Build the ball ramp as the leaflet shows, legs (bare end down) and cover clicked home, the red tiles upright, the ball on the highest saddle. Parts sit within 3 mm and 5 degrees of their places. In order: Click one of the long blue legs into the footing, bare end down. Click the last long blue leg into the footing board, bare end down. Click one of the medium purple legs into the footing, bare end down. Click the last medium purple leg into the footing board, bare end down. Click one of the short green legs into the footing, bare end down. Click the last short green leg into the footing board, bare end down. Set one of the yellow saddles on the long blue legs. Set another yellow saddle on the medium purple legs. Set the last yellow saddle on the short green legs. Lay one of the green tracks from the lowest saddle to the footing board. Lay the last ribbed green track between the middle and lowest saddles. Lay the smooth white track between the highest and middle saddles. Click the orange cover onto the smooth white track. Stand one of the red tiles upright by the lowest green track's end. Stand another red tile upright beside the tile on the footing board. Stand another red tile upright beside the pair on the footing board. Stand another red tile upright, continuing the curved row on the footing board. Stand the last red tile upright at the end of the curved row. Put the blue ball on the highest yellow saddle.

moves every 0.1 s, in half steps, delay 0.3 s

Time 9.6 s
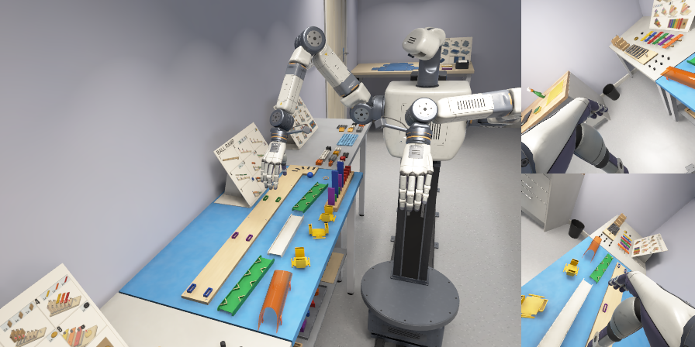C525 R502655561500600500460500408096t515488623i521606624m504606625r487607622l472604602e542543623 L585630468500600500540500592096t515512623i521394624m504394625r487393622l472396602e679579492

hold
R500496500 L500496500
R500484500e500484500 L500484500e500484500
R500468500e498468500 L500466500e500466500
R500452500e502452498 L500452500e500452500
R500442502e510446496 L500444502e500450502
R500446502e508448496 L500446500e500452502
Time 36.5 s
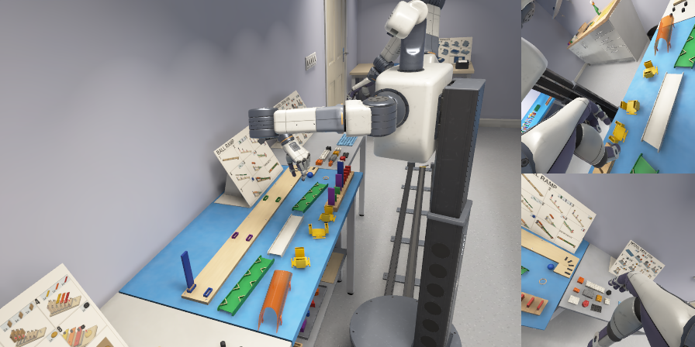C525 R609630699500600500419500559096t515488623i521606624m504606625r487607622l472604602e661518646 L524664586509599506440500580023t515479624i516426625m506456574r490460566l479461559e493589529

L604510603505470496500
L605510605505468496500
L604514601505468496500
L598514597506470498500
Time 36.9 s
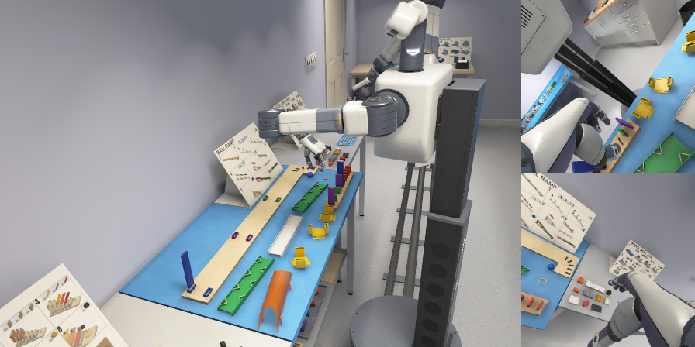C525 R609630699500600500419500559096t515488623i521606624m504606625r487607622l472604602e661518646 L545665606508599510424500566023t515479624i516426625m506456574r490460566l479461559e500596545

L585514584504476499500e557540555
L570514568504480499500e553554540
L549518547504484499500e540558521
L528524529504490499500e528546510
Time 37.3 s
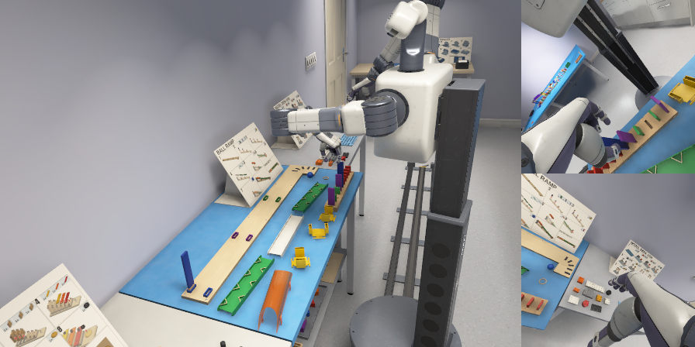C525 R609630699500600500419500559096t515488623i521606624m504606625r487607622l472604602e661518646 L564668626507599514413500549023t515479624i516426625m506456574r490460566l479461559e510600561

L513530515
L504534505
L503528501
L502514499
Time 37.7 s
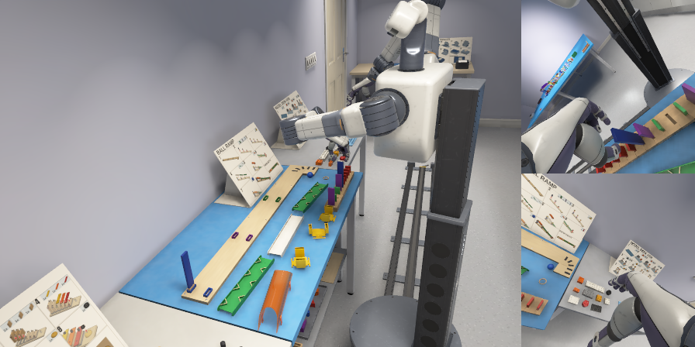C525 R610630699500600500419500559096t515488623i521606624m504606625r487607622l472604602e661518646 L573672635507599515409500541023t515479624i516426625m506456574r490460566l479461559e519610567

hold
hold
hold
hold
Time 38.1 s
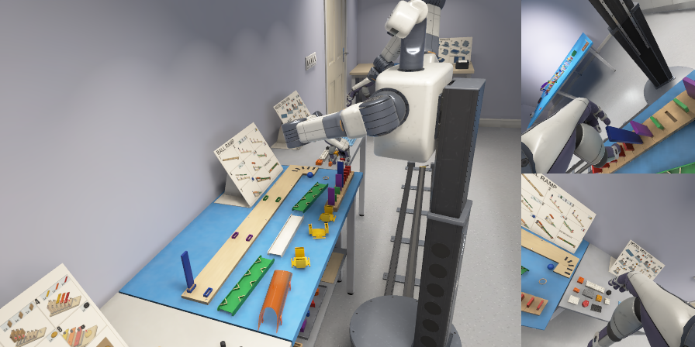C525 R609630699500600500419500559096t515488623i521606624m504606625r487607622l472604602e661518646 L573676635507598516409500541023t515479624i516426625m506456574r490460566l479461559e521613567

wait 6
L500502500t500496500i500504500
L499504498499498498500
hold
Lt499497500i499504500
hold
Lt500497500i500504500
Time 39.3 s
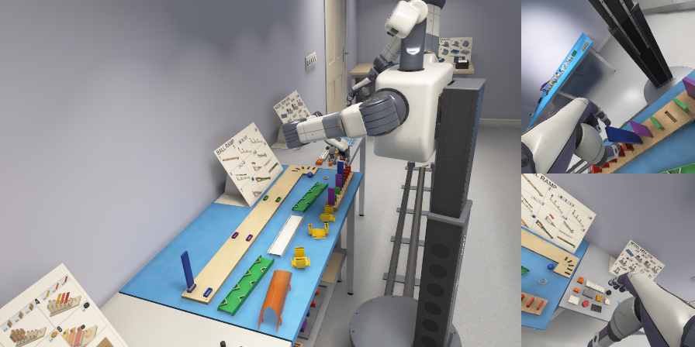C525 R609630699500600500419500559096t515488623i521606624m504606625r487607622l472604602e661518646 L573676635507598516409500541019t515477624i516429625m506456574r490460566l479461559e521613567

Lt500497500i500504500
L500498500t500500501i500505500
L500490500t501496499i501505499r500500499
L500482500t501490497i501509497m500500497r500500497l500499498
L500478500t502483495i502513495l501500497
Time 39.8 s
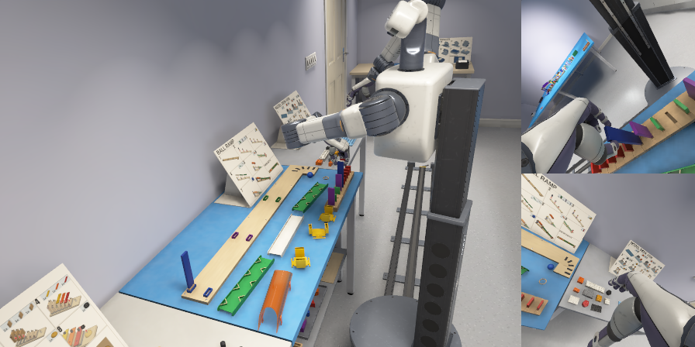C525 R609630699500600500419500559096t515488623i521606624m504606625r487607622l472604602e661518646 L573677635507598516408500540014t515474624i515433625m507456574r490460566l479461559e521614567

L500480500t501485496i502513496m500500497r500500497l501499497
L500486500t501485496i502514496m500500497r500500497l501499497
Lm500500497r500500497
L500500500m500500497r500500497l500500498
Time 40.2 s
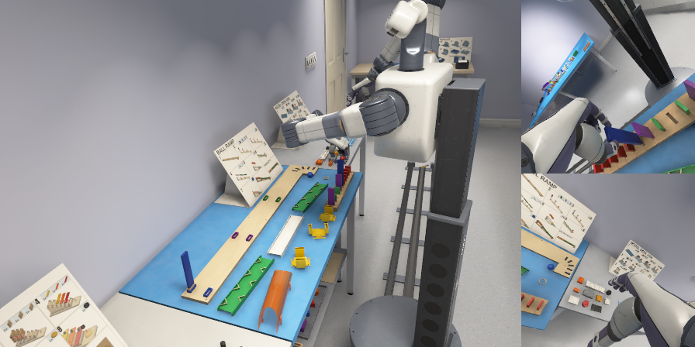C525 R609630699500600500419500559096t515488623i521606624m504606625r487607622l472604602e661518646 L573674635507598516408500540012t515473624i515435625m507456572r490460564l479461558e520612567

Lm500500497r500500497l500500498
hold
L500476500m500500497r500499497l500499498
L500434500
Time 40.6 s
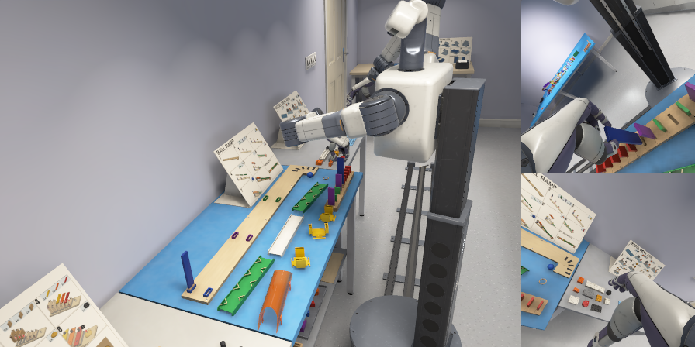C525 R609630699500600500419500559096t515488623i521606624m504606625r487607622l472604602e661518646 L573672635507598516408500540012t515472624i515435625m507456568r490460560l479460555e519611567

L494406500m500500497l500499498
L487404498500502500500m500499498r499499499
L469418487500508500500
L449430472500514500500
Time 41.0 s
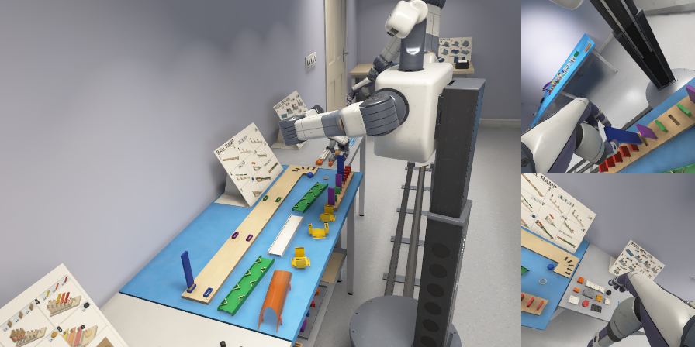C525 R609630699500600500419500559096t515488623i521606624m504606625r487607622l472604602e661518646 L573667635507598516408500540012t515472624i515435625m507456565r490459557l479459552e518609567

L429446455500522500500
L415462439498532501500
L410478428498538501500
L412490421498542501500
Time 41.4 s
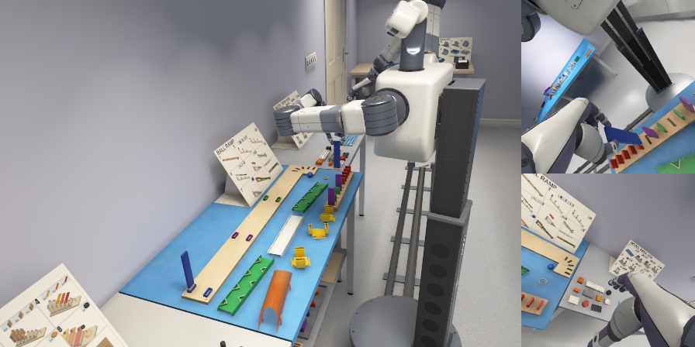C525 R610630699500600500419500559096t515488623i521606624m504606625r487607622l472604602e661518646 L567649632508598516411500545012t515472624i515435625m507455563r490458556l478459551e513599564

L416498420498542501500
L418504419498544501500e466484446
L417506417498542501500e466464446
L418508415498542501500e468446445
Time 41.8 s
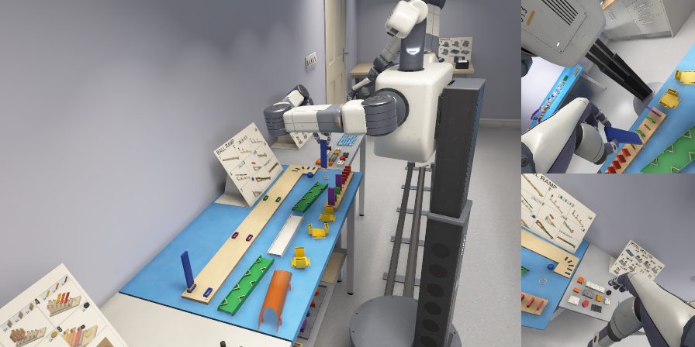C525 R609630699500600500419500559096t515488623i521606624m504606625r487607622l472604602e661518646 L550644619511598514424500565012t515472624i515435625m507455563r490458556l478459551e505596555

L417510411498542501500e472436444
L419512410498542501500e477434440
L421512410500542500500e481440439
L421514410500540500500e484448438
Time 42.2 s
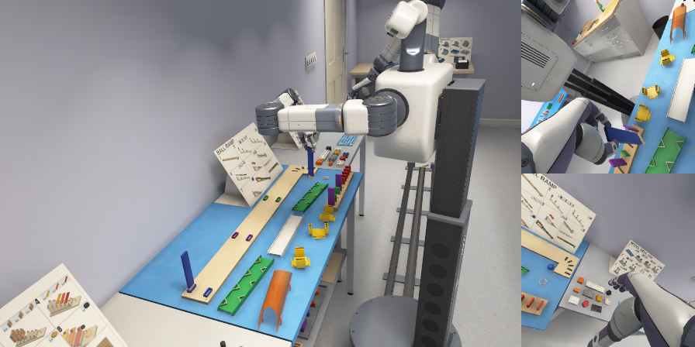C525 R609630699500600500419500559096t515488623i521606624m504606625r487607622l472604602e661518646 L534644602514598510446500584012t515472624i515435625m507455563r490458556l478459551e498589543

L420514408498538501500e489448438
L420516408498536501500e490466434
L422516407498534501500e490482428
L422516407498532501500e491492419
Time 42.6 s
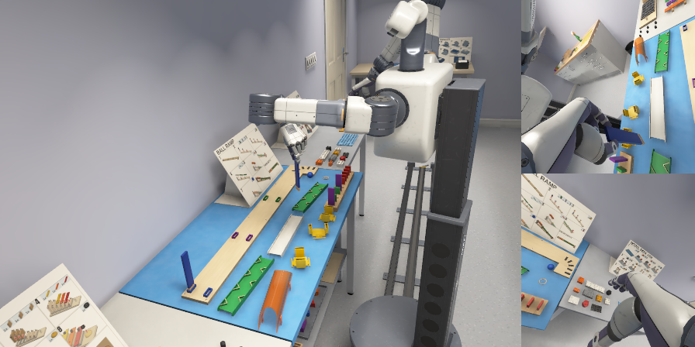C525 R610630699500600500419500559096t515488623i521606624m504606625r487607622l472604602e661518646 L518647584517598506472499596012t515472624i515435625m507455563r490458556l478459551e494577530

L424516407498530501500
L424518407499528503500
L424518407501526502500
L424518405501526502500
